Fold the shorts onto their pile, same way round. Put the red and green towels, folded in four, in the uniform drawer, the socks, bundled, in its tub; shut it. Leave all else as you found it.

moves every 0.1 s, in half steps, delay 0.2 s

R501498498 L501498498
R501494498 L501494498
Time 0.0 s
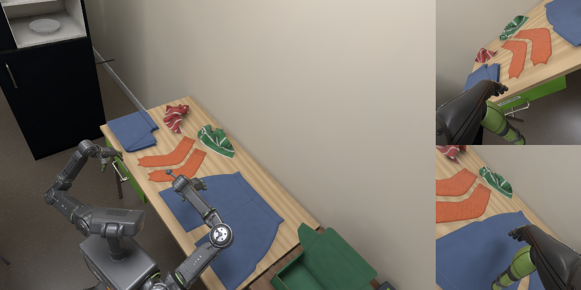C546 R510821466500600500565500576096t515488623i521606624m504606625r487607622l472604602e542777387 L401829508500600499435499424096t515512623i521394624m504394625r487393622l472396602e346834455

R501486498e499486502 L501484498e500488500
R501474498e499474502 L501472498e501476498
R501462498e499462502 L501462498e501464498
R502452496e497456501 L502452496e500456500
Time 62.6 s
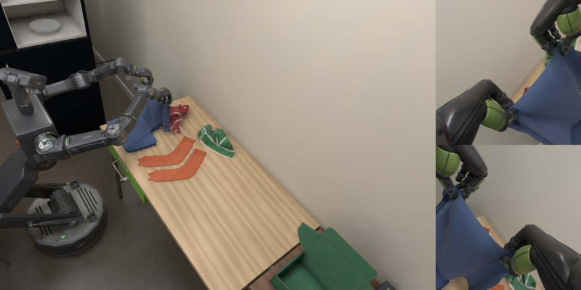C546 R459787604525595519551470581003t517532624i522550625m502550627r487547621l472549609e413764503 L431788639524595519409529470001t519467623i521450625m505452626r487453621l472451609e331786628

hold
hold
hold
hold
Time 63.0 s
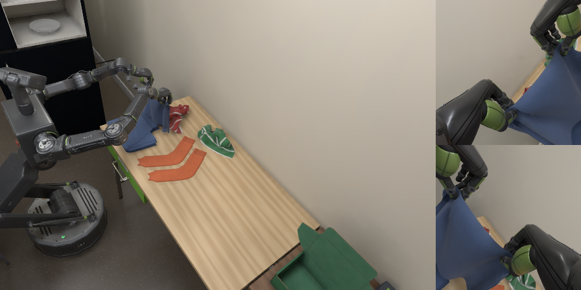C546 R459787604525595519551470581003t517532624i522550625m502550627r487547621l472549609e413764503 L431788639524595519409529470001t519467623i521450625m505452626r487453621l472451609e331786628

hold
hold
hold
hold
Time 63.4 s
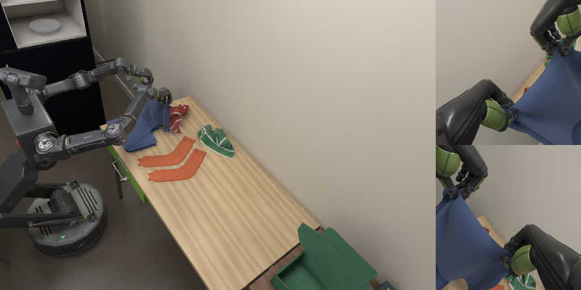C546 R459787604525595519551470581003t517532624i522550625m502550627r487547621l472549609e413764503 L431788639524595519409529470001t519467623i521450625m505452626r487453621l472451609e331786628

hold
hold
hold
hold
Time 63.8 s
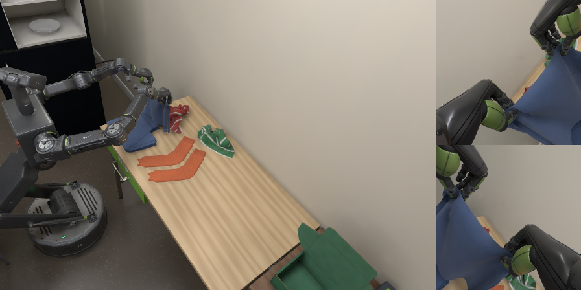C546 R459787604525595519551470581003t517532624i522550625m502550627r487547621l472549609e413764503 L431788639524595519409529470001t519467623i521450625m505452626r487453621l472451609e331786628

hold
hold
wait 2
R492502494 L491502496
R485510491 L485510491
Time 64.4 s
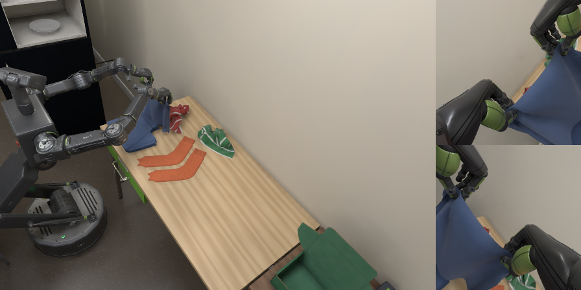C546 R459787604525595519551470581003t517532624i522550625m502550627r487547621l472549609e413764503 L431788639524595519409529470001t519467623i521450625m505452626r487453621l472451609e331786628

R478516485 L476516484
R472518480 L470520479
R469518477 L468518478500502500500
R466516478 L467516476
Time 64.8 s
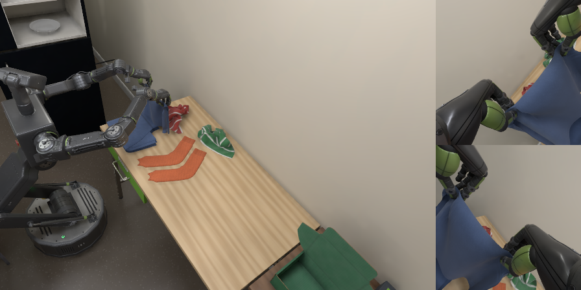C546 R457790602525595519551470581003t517532624i522550625m502550627r487547621l472549609e414765500 L429790637524595519409529470001t519467623i521450625m505452626r487453621l472451609e329789630

R465512477 L465512475500500500500
R464508474 L465510475
R464506474500498500500 L465508477501500498500
R465506475 L465508475
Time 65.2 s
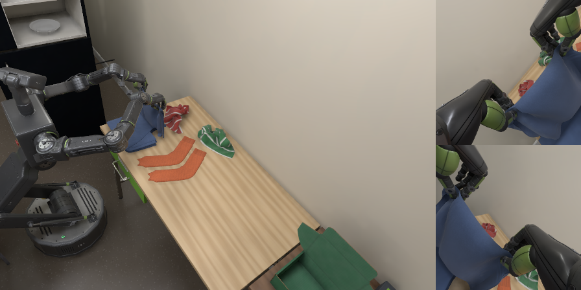C546 R450794597525595519551470581003t517532624i522550625m502550627r487547621l472549609e415766492 L422794632525595519409530471001t519467623i521450625m505452626r487453621l472451609e325795633

R465508475501500498500 L465508475
R465510475501500498500 L465510475502502501500
R465512475 L465512475
R465512475500498500500 L465514477
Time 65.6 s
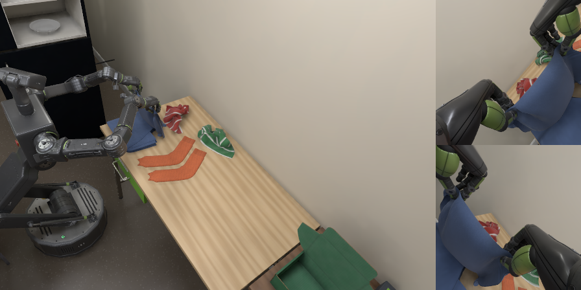C546 R443796591526595520550469581003t517532624i522550625m502550627r487547621l472549609e415767485 L415797627526595520409531471001t519467623i521450625m505452626r487453621l472451609e321800635

R466512478500496500500 L465514477500502500500
R466514478 L467514476
R465516477498498499500 L467514476502502501500
R469514477 L469514477
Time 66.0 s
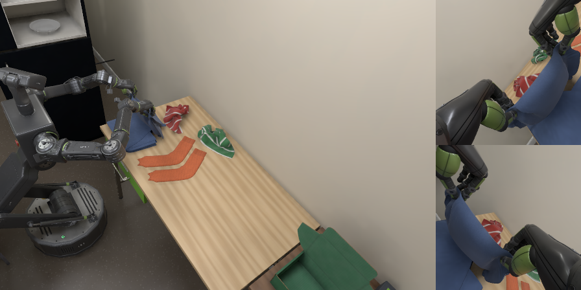C546 R436799585526594521549469581003t517532624i522550625m502550627r487547621l472549609e415768479 L408800621527594520409532473001t519467623i521450625m505452626r487453621l472451609e318804637

R474512481500498500500 L473512483500502500500e486508507
R480508486 L481508489500502500500
R487502494 L490504493
R496498498498500499500 L495500497
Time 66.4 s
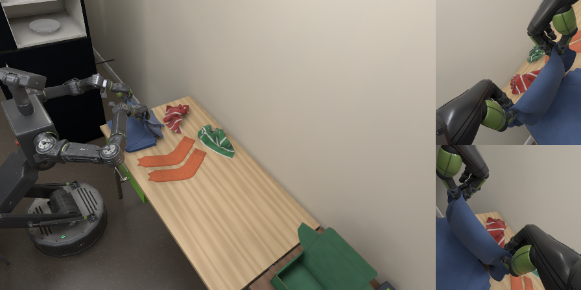C546 R430803580526594521548468582003t517532624i522550625m502550627r487547621l472549609e414770474 L402804616527594521409532474001t519467623i521450625m505452626r487453621l472451609e314807638

hold
hold
hold
hold
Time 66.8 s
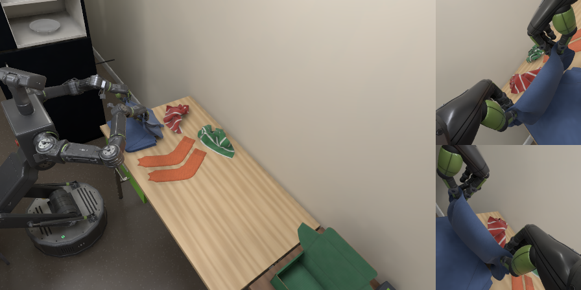C546 R429804580526594520547469582003t517532624i522550625m502550627r487547621l472549609e414770473 L401804616527594521409532475001t519467623i521450625m505452626r487453621l472451609e314808638

hold
R491502496501500498500 L492502494
R484508488 L485508489501502498500
R478516481501498498500 L479514484503502499500
R474520479501496498500 L474518479503502499500
R473522476501498498500e496508476 L471522477503502499500
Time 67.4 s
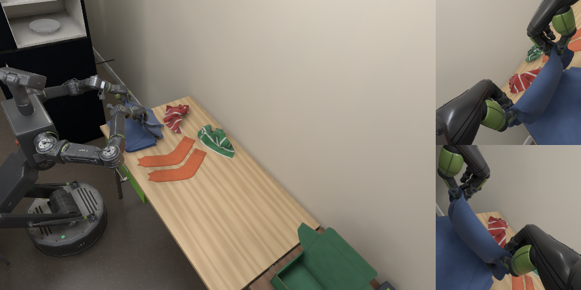C546 R427805579527594521547468582003t517532624i522550625m502550627r487547621l472549609e414771472 L400805615527594521409532475001t519467623i521450625m505452626r487453621l472451609e313809638

R473524478502498496500 L473524478503502499500
R473524478502496496500 L474524479
R474526479 L474526479503504499500
R476526480499498497500 L474526479
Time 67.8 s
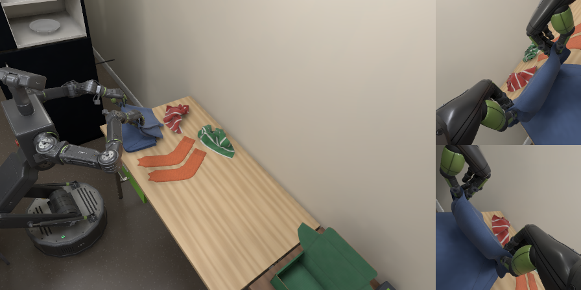C546 R422810574529593522545466583003t517532624i522550626m502550627r487547621l472549609e413773467 L394810610529593522409533477001t519467623i521450625m505452626r487453621l472451609e310813639

R474528481499498497500 L474528481500502500500
R475528484501498498500 L475530484500502500500
R475530484501498498500 L476530484503504499500
R476532484499498497500 L477530483
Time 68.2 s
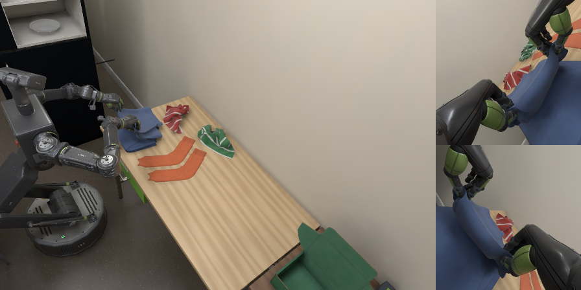C546 R417817569530593523542465584003t517532624i522550626m502550627r487547621l472549609e413777463 L389817605530593523408534480001t519467623i521450626m505452626r487453621l472451609e307818638

R478532485499498497500 L477530483503502499500
R478532485501498498500 L478532485
R478532485501498498500 L480534486501502498500e478516501
R480534486501498498500 L480534486501502498500
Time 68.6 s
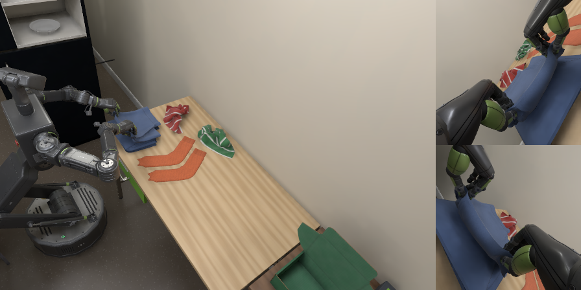C546 R413824566531592524540465584003t517532624i522550626m502550627r487547621l472549609e412781461 L385824602531592524408535482001t519467623i521450626m505452626r487453621l472451609e303823638

R482534487501498498500 L481532489503502499500
R485526491501498498500 L485526491
R488518492t503537482 L490518493
R492510494 L493510497
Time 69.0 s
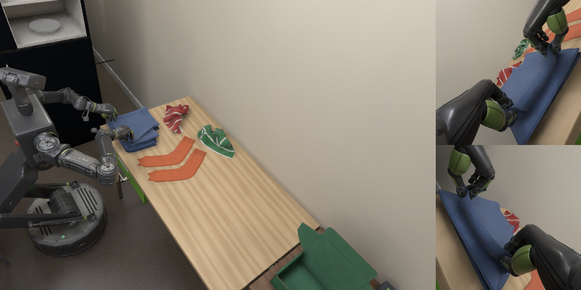C546 R409832563532591525539463584003t517533624i522550626m502550627r487547621l472549609e412786459 L381832599532591525408536484001t519467623i521450626m505452626r487453621l472451609e298827638

hold
hold
hold
R497500501t502533485i497480490m503489493r500502501l500502500 Lt501469486i497520490m500509494r500498501l500498500
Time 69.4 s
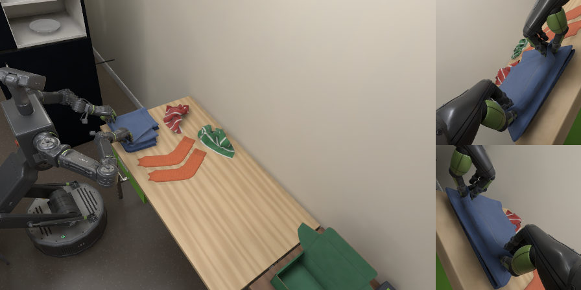C546 R408834562532591526538462585003t517533624i522551626m502550627r487547621l472549609e411787458 L380834598532591525408537484001t519467623i521450626m505452626r487453621l472451609e296828637

Rt500517494i499497498m501503498r500511501l498509501 L498498499t498485494i499504497m499495498r499488501l498490501
R498498499t498496500i499515500m501513499r498524502l499521501 L498496499t497505500i500485500m499483500r500478501l499479501
R498494499t498488501i499520500m500520499r499522500l500523500 L498494499t496513501i499479500m499480500r500478500l500477500
R500492500t498484502i499520499m500519499r501515499l501515499 L500492500t496516502i499480499m500484500l502484499
R500492500t499488501m500512499l501507499 L499492502501500498500m500488500r501493499
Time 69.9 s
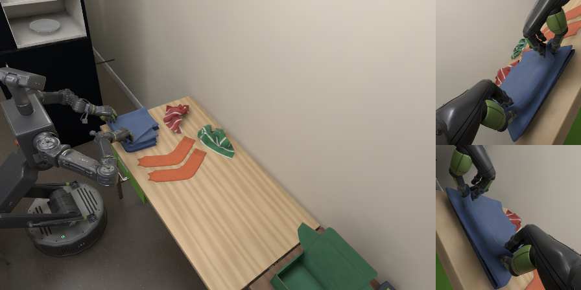C546 R408834562532591526538463585006t517534623i521555626m504556626r487558623l471558610e411787458 L380834598532591525408536484004t518465622i521445626m504446625r487443622l470442610e297828637

R498492499t500496500i500504499m500504499l501503499 L497494501t499503501i500496500m500494500l501497499
R497492501t500501500i501499500 L498494499t500499500
R497492501m500499500 L498492499i501502500r500499500
Rt500501500l500501500 L498492499
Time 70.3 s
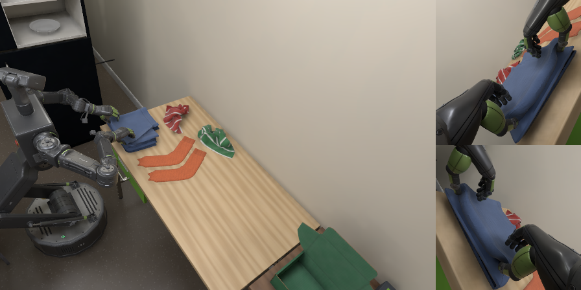C546 R408833562532591526538463585040t515519625i520575625m504573625r488573622l472573609e411787458 L380833598532591525408537484038t514481624i520426625m504428625r488428622l472426609e297828637

R498494499 L498494499i500501500
R498494499
hold
hold
